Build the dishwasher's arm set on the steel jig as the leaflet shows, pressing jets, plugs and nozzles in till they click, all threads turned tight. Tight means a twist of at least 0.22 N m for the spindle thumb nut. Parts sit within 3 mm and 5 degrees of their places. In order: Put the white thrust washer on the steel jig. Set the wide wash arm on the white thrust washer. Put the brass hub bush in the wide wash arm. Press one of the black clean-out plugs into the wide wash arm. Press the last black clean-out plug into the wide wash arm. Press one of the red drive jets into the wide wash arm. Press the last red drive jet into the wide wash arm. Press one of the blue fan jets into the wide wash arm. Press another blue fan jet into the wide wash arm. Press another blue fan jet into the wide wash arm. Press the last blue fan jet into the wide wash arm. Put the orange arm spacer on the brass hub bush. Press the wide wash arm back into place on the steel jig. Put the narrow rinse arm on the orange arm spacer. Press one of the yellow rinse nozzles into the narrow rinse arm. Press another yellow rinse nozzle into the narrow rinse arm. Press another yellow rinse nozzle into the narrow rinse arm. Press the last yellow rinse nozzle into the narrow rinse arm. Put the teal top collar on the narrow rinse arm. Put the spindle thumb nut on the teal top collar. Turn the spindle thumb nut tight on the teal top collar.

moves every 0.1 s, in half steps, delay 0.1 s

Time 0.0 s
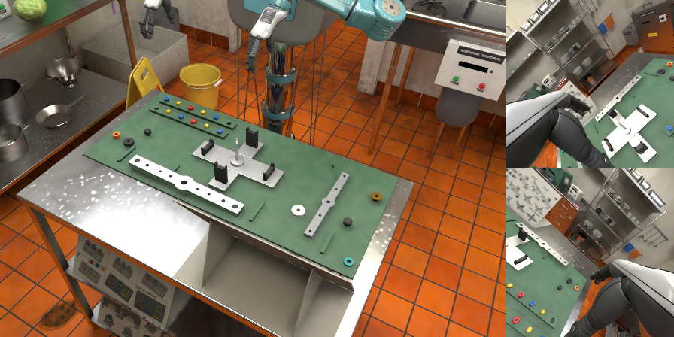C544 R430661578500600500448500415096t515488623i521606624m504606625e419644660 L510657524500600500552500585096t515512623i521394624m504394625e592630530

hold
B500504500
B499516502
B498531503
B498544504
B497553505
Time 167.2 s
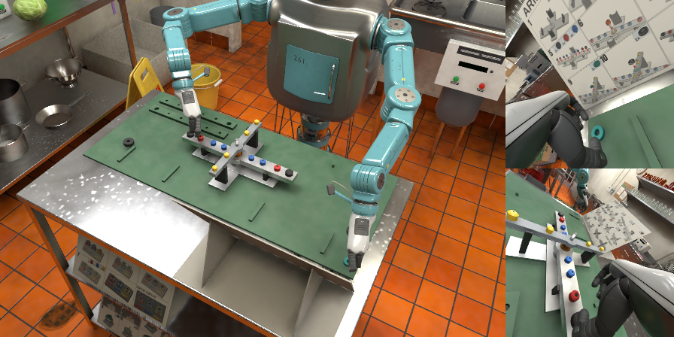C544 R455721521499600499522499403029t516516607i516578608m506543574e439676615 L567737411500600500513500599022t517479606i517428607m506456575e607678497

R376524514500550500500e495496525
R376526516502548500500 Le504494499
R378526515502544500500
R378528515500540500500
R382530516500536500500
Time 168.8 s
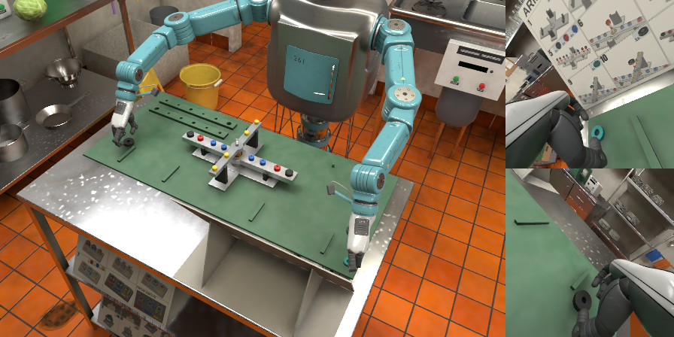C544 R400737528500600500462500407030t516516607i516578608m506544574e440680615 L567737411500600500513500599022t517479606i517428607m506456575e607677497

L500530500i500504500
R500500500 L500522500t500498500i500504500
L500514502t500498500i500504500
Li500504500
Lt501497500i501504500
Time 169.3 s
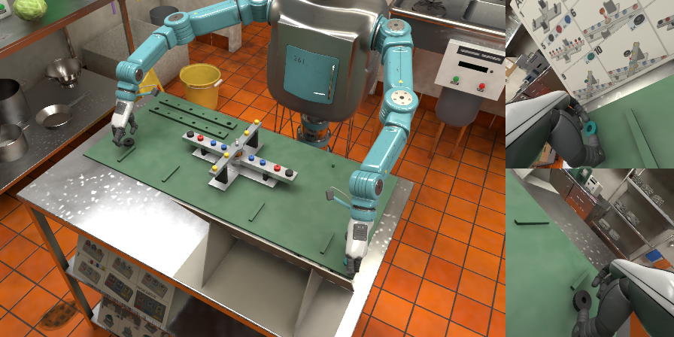C544 R400737528500600500463500407030t516516607i516578608m506544574e440680615 L567743411499600499513501599014t517474606i517434607m506456575e606680498

Lt501497500i500500501
Lt500498499i500503499m500500499
Lt500494497i501507496m500500497
Lt500491496i502511495
Li502510495m500500497
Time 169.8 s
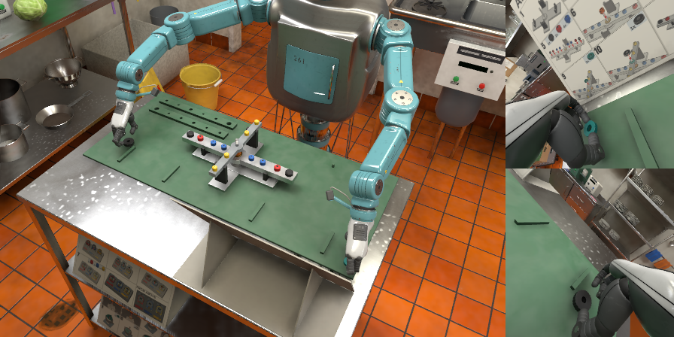C544 R400737528500600500462500407030t516516607i516578608m506544574e440680615 L567743411500600499513501599011t518472606i518436607m506456573e606680498

Lt500489496i502512495m500500497
L495492503t500491497i502510496m500500497
L489478512t500495498i501507498m500500497
L473466533500506500500t500496498i501506497m500500497
L452460561502516500500i501506497m500500497
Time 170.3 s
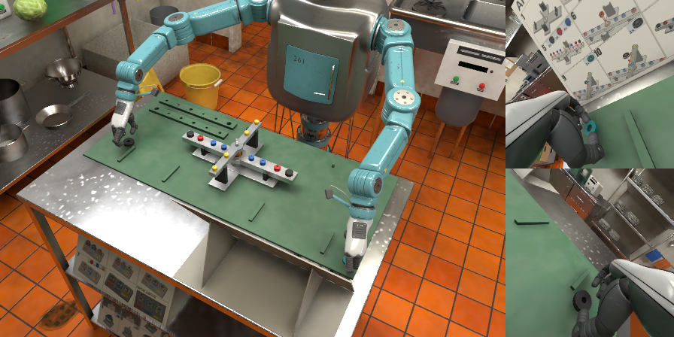C544 R400737528500600500463500407030t516516607i516578608m506544574e440680615 L566741412500600499513501599010t518471606i518436608m506456569e608679497

L433458582502528500500m500500497
L425460592500540500500t499495498i501507497m500500497e538474496
L420464595500548500500t499494497i501508496
L420464597502554500500t499493497i502509495m500499498
L420466597502558500500t500491497i502511495
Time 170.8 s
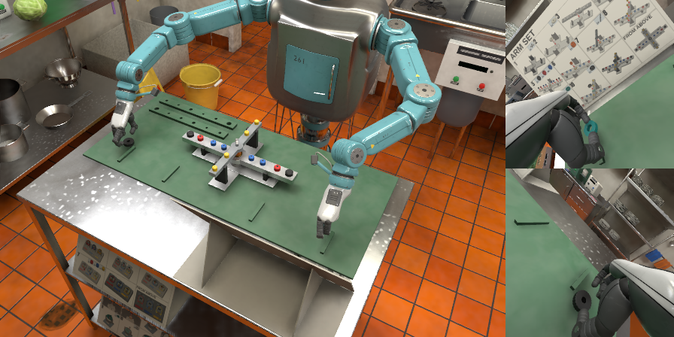C544 R400737528500600500463500407030t516516607i516578608m506544574e440680615 L549730433500600499540501592010t518471606i518436608m506456564e620673496

L420468595502560500500t499490496i502512494
L423470592502560500500e482486498
L424470590502560500500
L424470590502560500500
L423472594502560500500
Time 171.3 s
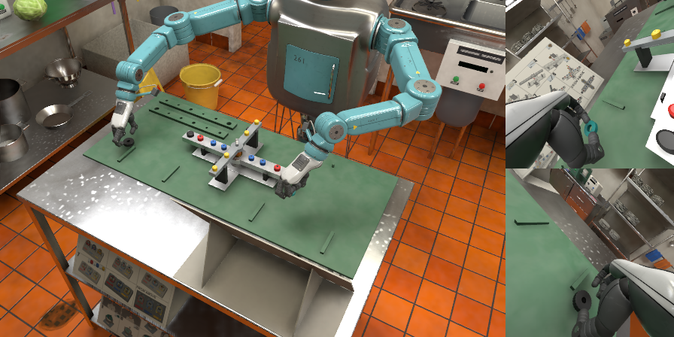C544 R400737528500600500463500407030t516516607i516578608m506544574e440680615 L529722457500600499581501559010t518471606i518436608m506455563e618670496

L423472594500558500500
L420474597500556502500t500491496i502511494e442494504
L418474599502554502500t499495498i501507497e433490508
L418478599502548500500t499496498i501506497
L423478592500538500500
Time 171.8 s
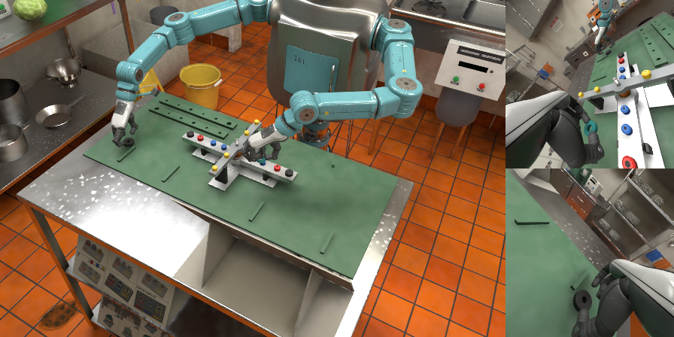C544 R400737528500600500462500407030t516516607i516578608m506544574e440680615 L508715483499600500599501510010t518471606i518436608m506455563e603669497

L433486582500528500500
L450496563500516500500
L469508540502506500500
L483510521
L494506507
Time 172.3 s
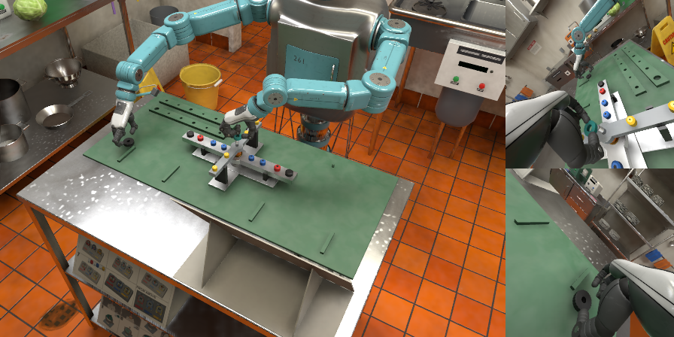C544 R400737528500600500462500407030t516516607i516578608m506544574e440680615 L492713502500600500599501488011t517471606i517436608m506455563e588669501

hold
hold
hold
hold
hold
L500504500495500503500
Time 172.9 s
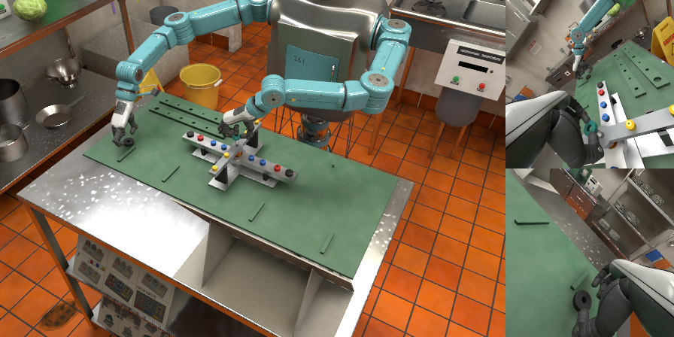C544 R400737528500600500463500407030t516516607i516578608m506544574e440680615 L492713503499600501599501488011t517471606i517436608m506455563e587669501

L502508500493500505500
L502512500
L502512500498500502500
L500512500
L500512500
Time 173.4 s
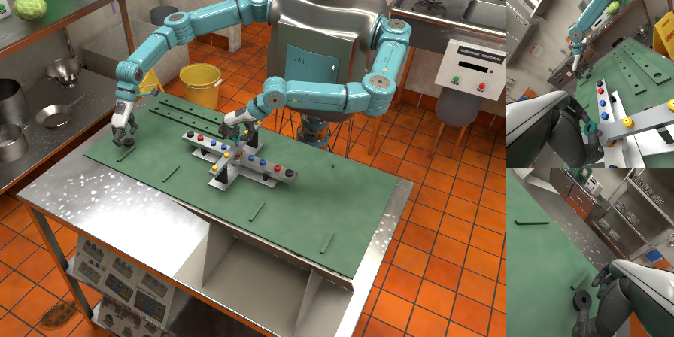C544 R400737528500600500463500407030t516516607i516578608m506544574e440680615 L492716503497600497599503488010t517471606i517436608m506455563e589670501

hold
hold
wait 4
L500498498
hold
hold
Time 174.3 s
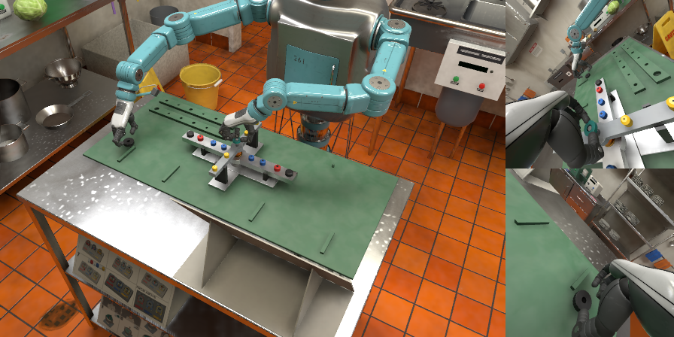C544 R400737528500600500463500407030t516516607i516578608m506544574e440680615 L492717503497600497599503488010t517471606i518436608m506455563e589671501

hold
R500512500t500505500i500496500 L500510500
R502524500 L500520500
R502528500500502498500i500495500 L500524500
R500522502t501503500i501495500 L500518500
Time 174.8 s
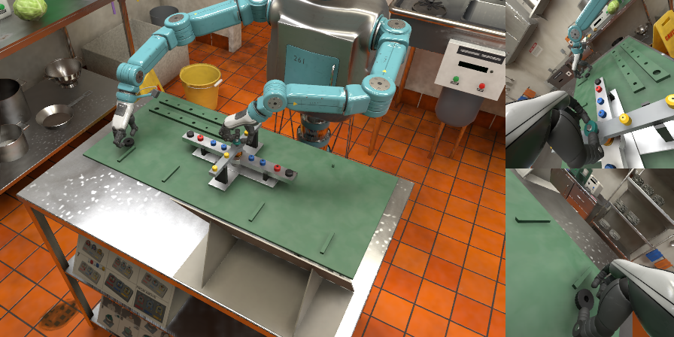C544 R400739528500600500463500407025t516520607i516575608m506544574e440681614 L492718502497600497599503488010t517471606i518436608m506455563e589672501

R498512502i501495500 L500512500
Ri501495500
R500500498t500501500i500495500
Rt500500499i500498499
Rt500505498i501495497m500500498
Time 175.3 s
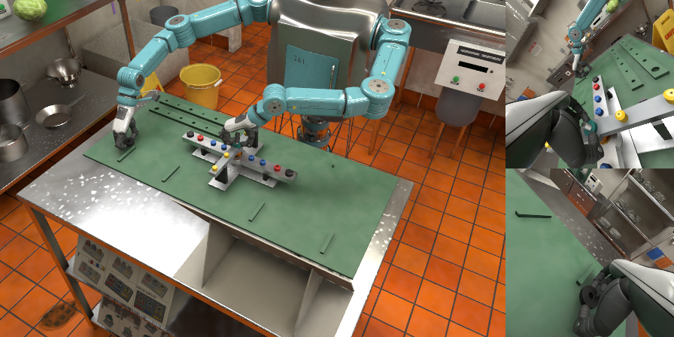C544 R400742529501600500462501408019t517522607i517569608m506544574e440682614 L492721503497600497599503488010t517471606i518436608m506455563e589674501

Rt501510497i502491496m500500497
Rt501511497i502490496m500500497
Rt501511497i502489496m500500497
Rt501512497m500500497
R504492499m500500497 Lt500498499i501504498
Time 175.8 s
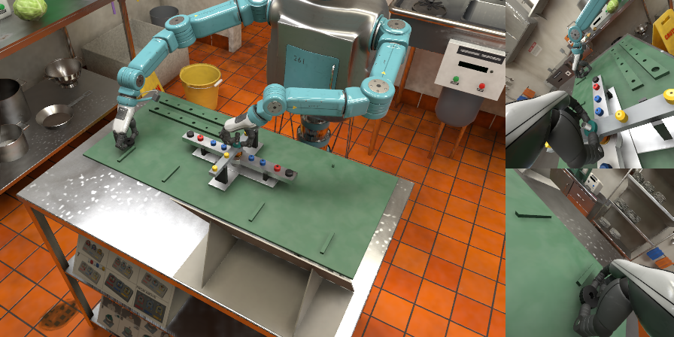C544 R400742528501600500462501408016t517524606i518567607m506544570e440682614 L492721503497600497599503488010t517471606i518436608m506455563e589674501

R511474496i501489496m500500497 Lt500500499i500501500
R535458491500492502500 L500502500t500501500i500499500
R565450483500482500500t501511496m500500497e492474517 Lt500502500i500498500e498492500
R589450474500470500500e494476509 L502488498t499503500i499497500
R602454471500460500500i502488495m500500497e497484497 L505466497t499503500i499497500
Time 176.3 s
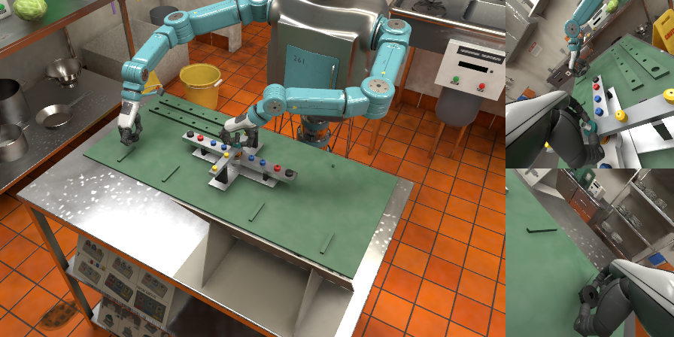C544 R407734526500600500468500405016t517525607i517567608m506544566e439679616 L492721503497600497599503488012t518472606i518435608m506455563e589673501

R609458468500452498500e500490490 L527450487500496498500t499508501i499492500m500501504
R611458468500448498500 L564442471500490498500t498509500i499490499m500502507
R611462468500444498500m500501499 L596450455502484498500m500501508
R607464470500444498500 L614464447502478498500t500503500m500500506
R605468469500444498500 L618476443502476498500i500499500m500499504e616484486
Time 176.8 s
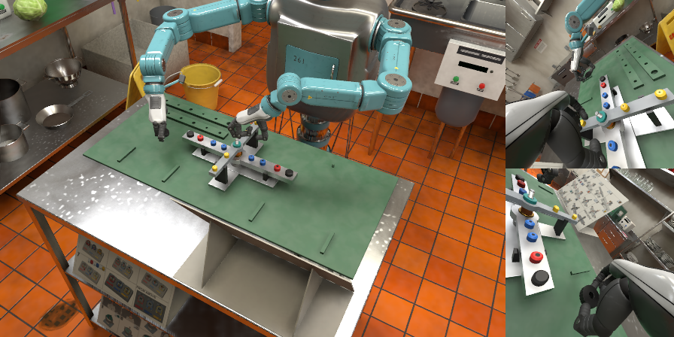C544 R435723518500600500510500401016t518525607i517567608m506544563e439676613 L504709497498600497600502495026t515482606i516424607m506457569e601667497

R605472469500444500500 L621484442502474498500m500500503e615486496
R607472470500446500500 L623492442505472497500m500500502e613494506
R609470468500446500500 L623496442505474497500e607498515
R613472467502448498500 L614502447502478498500e594500518
R613476467502454498500 L598506453502484498500e581502521
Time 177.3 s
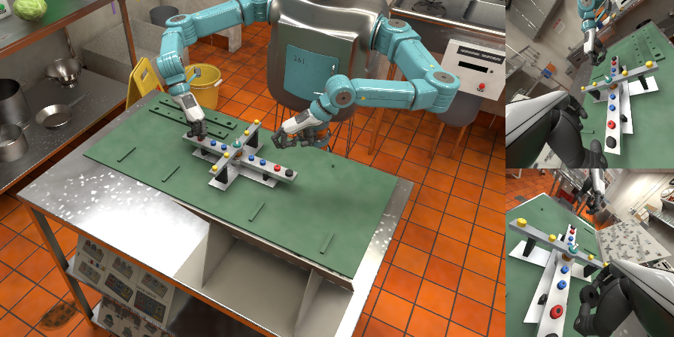C544 R464715510499600500557500418016t518525607i517567608m506545563e444675599 L536705482499600499598501518028t516483607i516423607m506457574e631665497

R604482471500464500500 L575512465502490498500
R591486475500474500500 L546514477500496498500
R569496482500484498500 L522516490
R544506487 L507508495
R520512494
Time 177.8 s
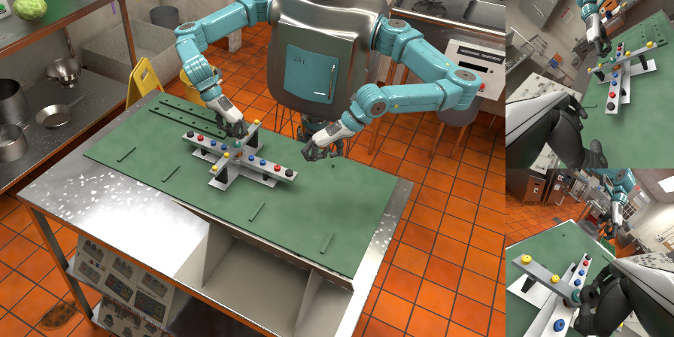C544 R490711503500600501579501439016t518525607i517567608m506545563e454674583 L553708474500600500596500526028t516483607i516423607m506457574e645666501

hold
R502502500
hold
hold
hold
R498506500
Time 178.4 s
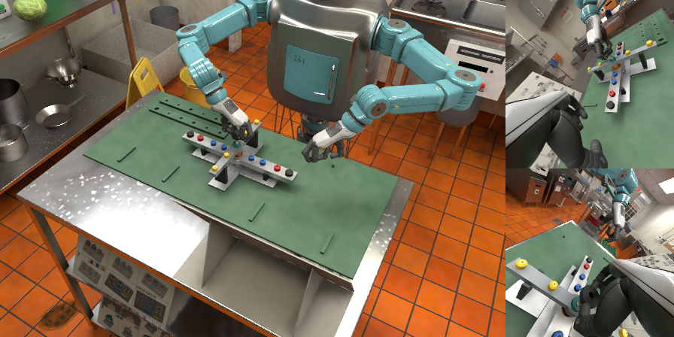C544 R492712502500600501580500440016t518525607i517567608m506545563e455675582 L554709474500600500596500526028t516483607i516423607m506457574e645666501

R498512502e497498503
R498516502
R498518500
R500518500
R500516500
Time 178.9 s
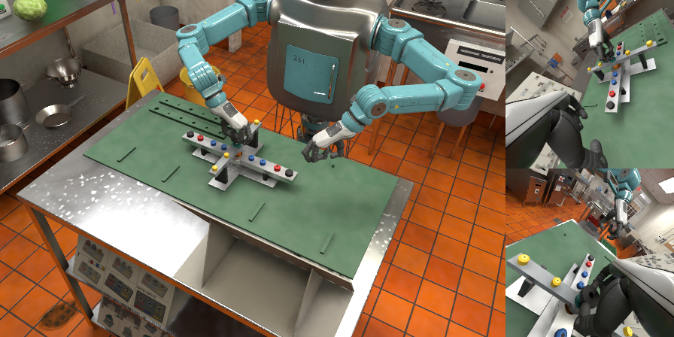C544 R492716502500600501580500439016t518525607i517567608m506545563e455676583 L553708474500600500596500526028t516483607i516423607m506457574e645666501

hold
hold
R500504500500500502500
hold
R500502500
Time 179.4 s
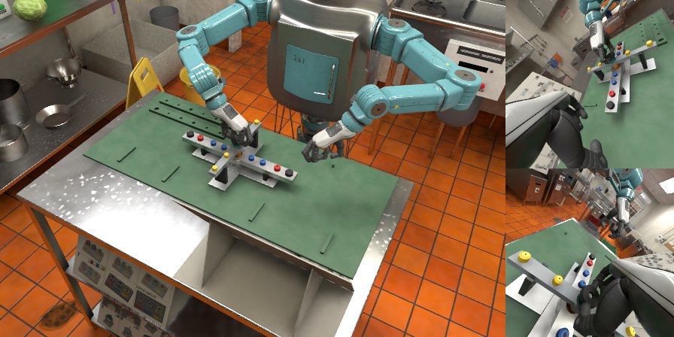C544 R492717503500600500580501439016t518525606i517567607m506545563e455677583 L553708474500600500596500526028t516483607i516423607m506457574e645666501

R500502500500518500500
R498504500500552500500
R498504502500578500500
R498504502500590500500
R500504502500594500500
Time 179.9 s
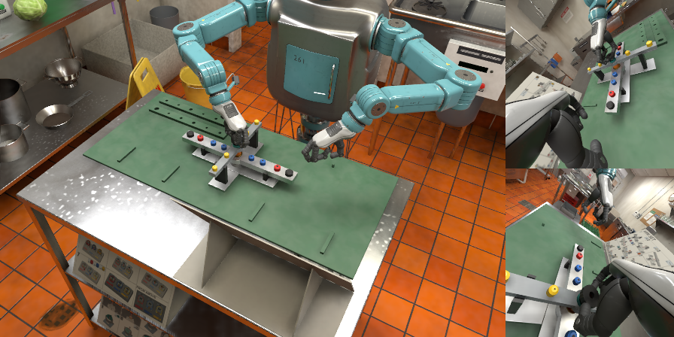C544 R492717503499600501550501413016t518525606i517567607m506545563e451675587 L554708474500600500596500526028t516483607i516423607m506457574e645666501

R499504504500600500500
R500504502500604498500
R500504502500606500500
R500504502500606500500
R502504502500600502500
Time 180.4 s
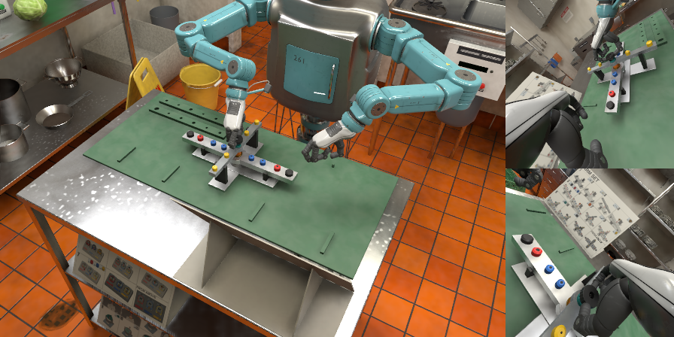C544 R491717503501600501461501408016t517525606i517567607m506545563e453674584 L554708474500600500596500526028t516483607i516423607m506457574e645666501

R502502502500588502500
R502502502500554502500
hold
R500502500502504500500
hold
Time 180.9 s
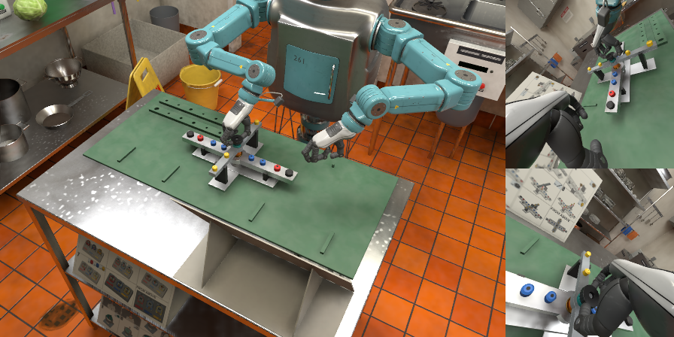C544 R492717504501600500421500438016t517525606i517567607m506545563e463676574 L553708474500600500596500526028t516483607i516423607m506457574e645666501

hold
R500504500t500505498i501494498
R500506500t501500500i500499500
Rt500499500i500501500
R500504500500496500500t500498500i500501500
R498502500500472500500t500497500i500501500
R498498500500444500500t500497500i500502500
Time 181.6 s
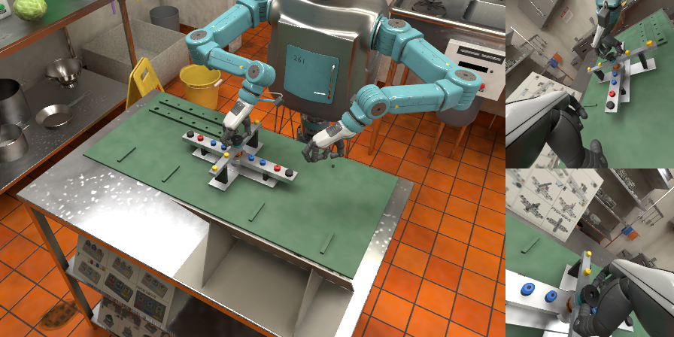C544 R492718504500600500424500435019t518523606i517570608m506545563e463676574 L554709474500600500596500526028t516483607i516423607m506457574e645666501

R498496500500424500500t498491501i499509500m500499504e454490545
R500498498500414498500t498492502i499509501m500499506
R498498498500410498500m500500506
R500498498500406498500t499499501m500500506
R500498498498408498500m500500505
